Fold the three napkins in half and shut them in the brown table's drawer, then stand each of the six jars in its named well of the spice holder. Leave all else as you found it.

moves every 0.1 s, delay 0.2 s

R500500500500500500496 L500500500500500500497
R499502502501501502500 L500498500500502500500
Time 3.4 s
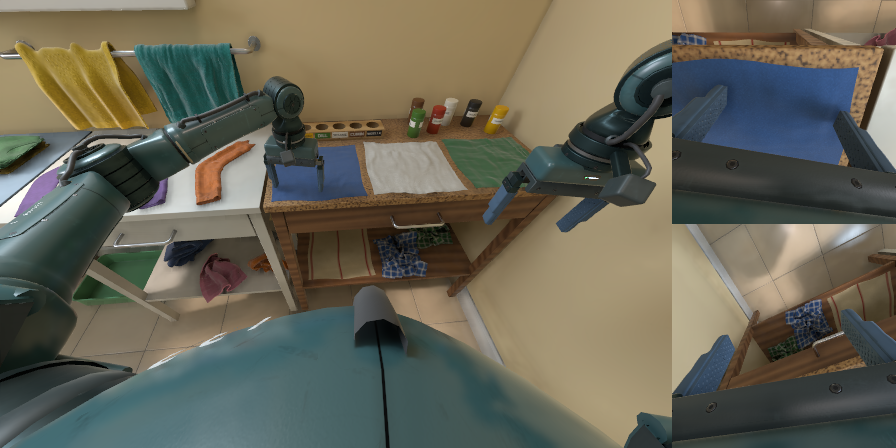C551 R576579316500600500401500512110e627534260 L469602365499600500401499511110e414556315

R497506504502504504493 L500495500500505500494
R496511506503507507500 L501490500500509500500
R494515509504510509493 L501487501500513500495
R493517512505512511500 L502485501500516500500
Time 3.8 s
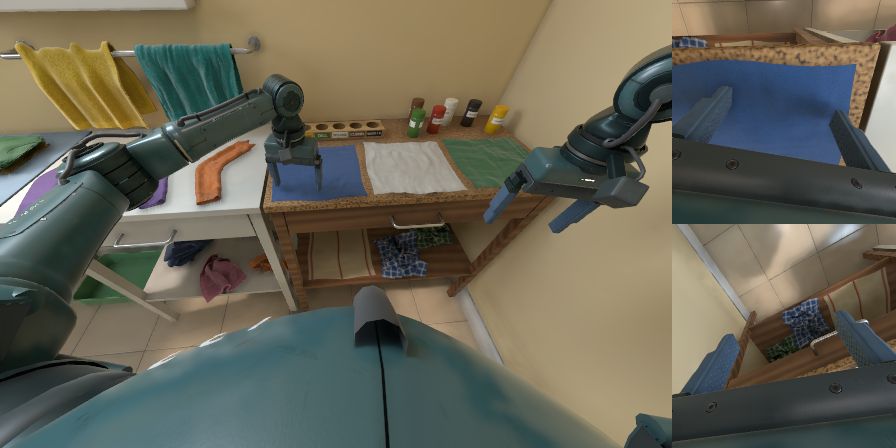C551 R576581317496600502401496515099e627534260 L469601365499600500401499516101e414556315

R492518512505512512493 L502485501500516500494
R492518512505512512500 L502486500500516500500
R493517511505512512494 L502487501500516499495
R493516511505511511500 L502489501500516499500
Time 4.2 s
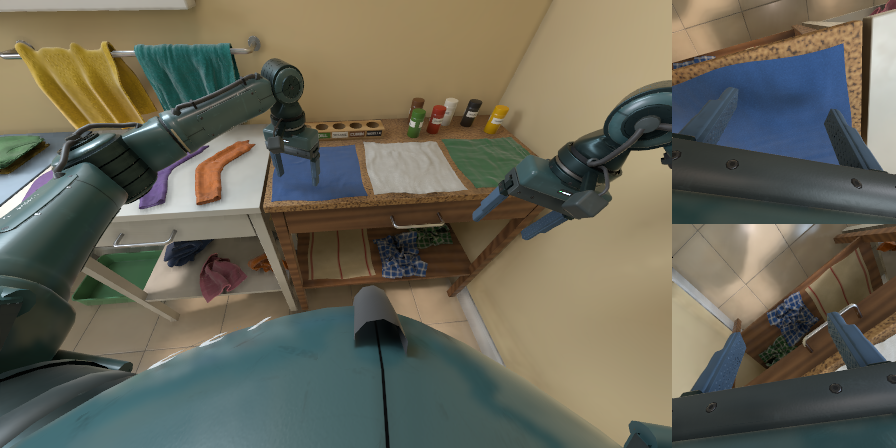C551 R572588321481598510407479531085e628538257 L470595365499600500407499538090e415553316

R493516511505511511495 L502489501500516500496
R494516512505511510500 L503490501500517500500
R494515511505511510496 L503491501500517500495
R494516511505511510500 L503492501500517500500
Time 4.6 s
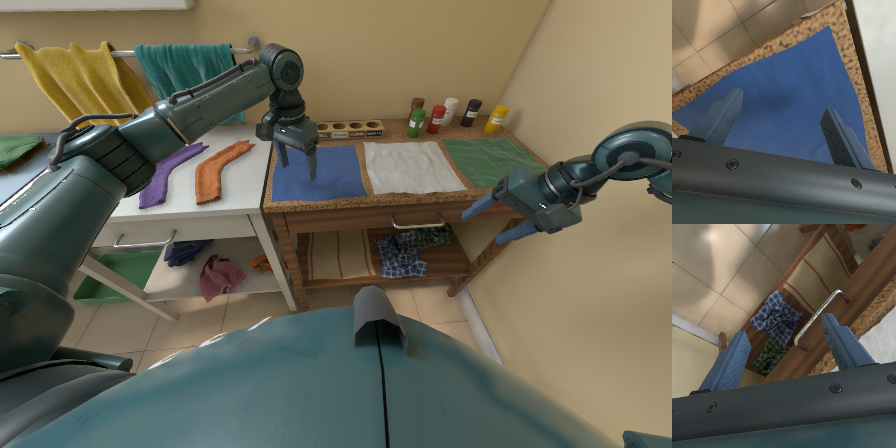C551 R569595326468592521418462543074e630542253 L471590366500600500419500559081e416550317

R494515511505510510495 L503491501501517500496
R495515511504510510500 L504491501501517500500
R495515511504510510495 L504491501500517500495
R495515511505510510500 L504492502500517501500
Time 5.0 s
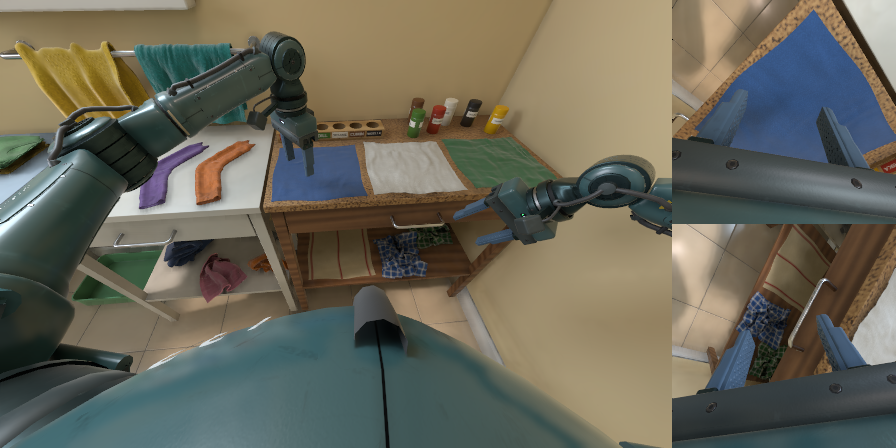C551 R566602331458585532433447552065e630545251 L472586366500600500437500577072e417548318

R495514511505511510495 L505493502500517500496e505492502
R496514511505511510500 L505493502500517500500
R495514511504510510495 L505493502500518500496
R495514510504510510500 L506494502500518500500
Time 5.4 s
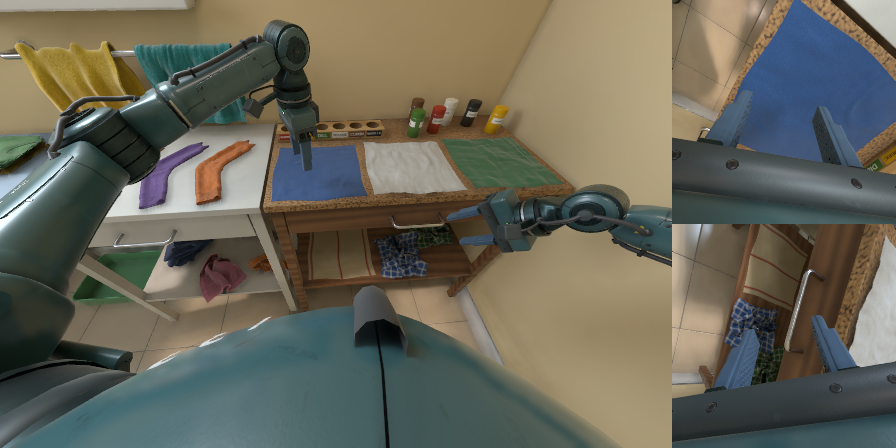C551 R564608335452576544450435558055e630548250 L474583367500600500458500591063e419546318

R496513510505511510495 L506494502500517500495
R497513511505511510500 L506495502501517500500
R497513511505510510496 L506496502501517500497
R497512510504510509500 L506497502500516500500
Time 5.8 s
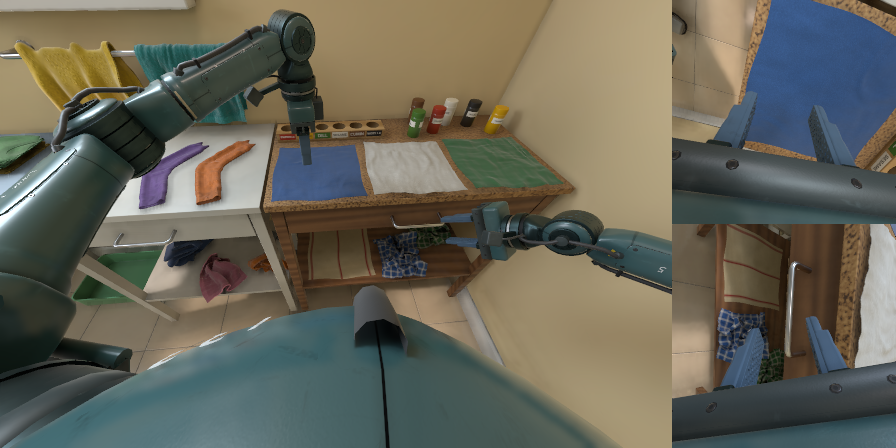C551 R562613339449565556470425559045e630551250 L477580368500600500483500599054e422543319

R497511508504509508500 L506497502500514500500
R498508506503507507500 L504497502500511500500
R499506505502505505500 L503498501500508500500
R500503504501503503500 L502500500500505500500
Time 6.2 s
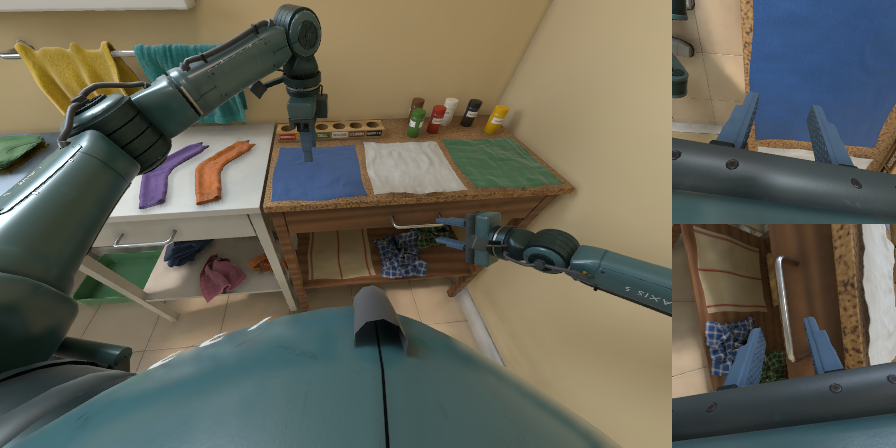C551 R560618343449555566488419558041e629557251 L479578369500600500505500600051e425542320

R500501501501502501500
hold
L500500500
R501500501500500500497
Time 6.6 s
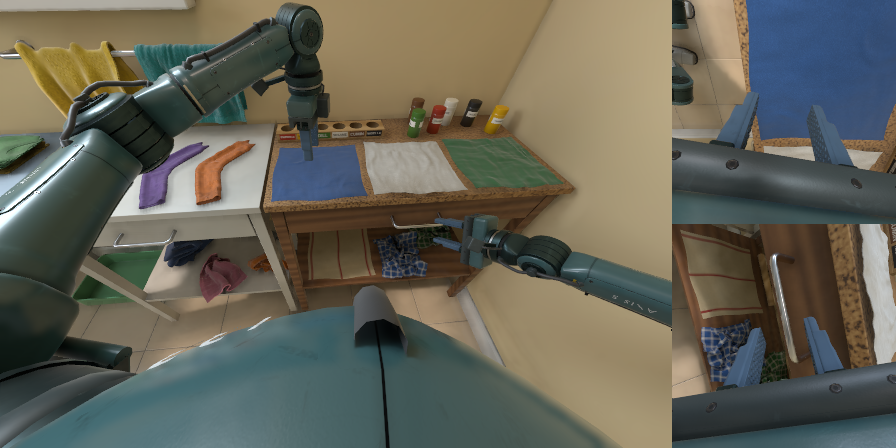C551 R560619344450552569494418557041e628561250 L480578369500600500512500599051e426542320

R499502503500500500497
R496504506
R493507510
R491510514500500500497
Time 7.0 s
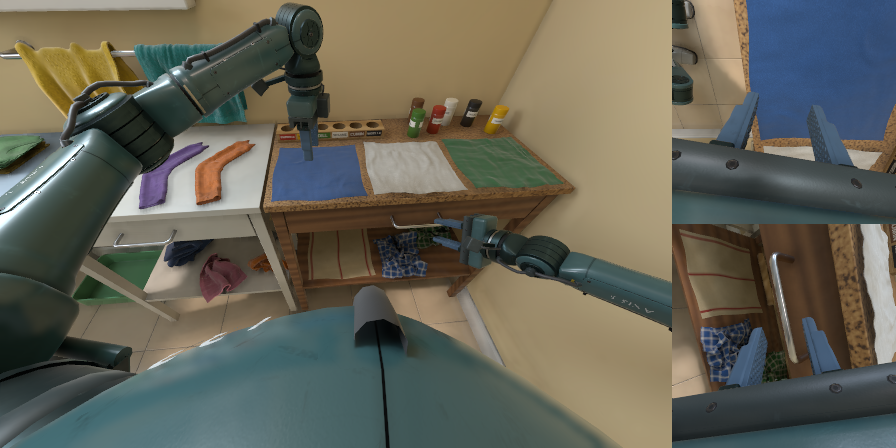C551 R559620345450552569494418557038e627563251 L480578369500600500512500599051e426542320

R490512516
R489512517
R490511516
R491510514
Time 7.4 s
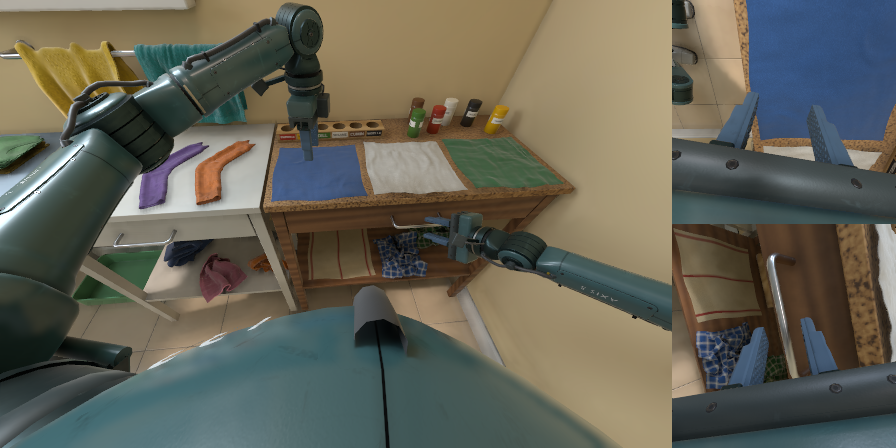C551 R556624351450552569494418557035e624567255 L480578369500600500512500599051e426542320

R493508511
R495506508
R497504505
hold
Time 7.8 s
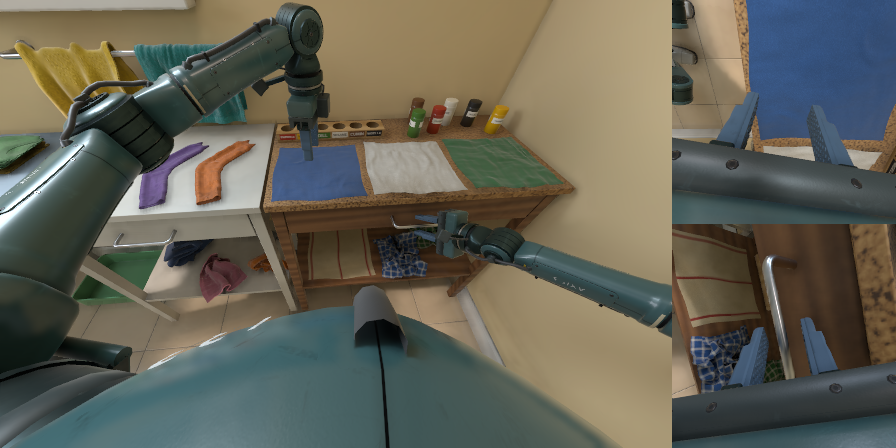C551 R552628356450552569493418557035e620571261 L480578369500600500512500599051e426542320

hold
R500500500500500500465
hold
hold
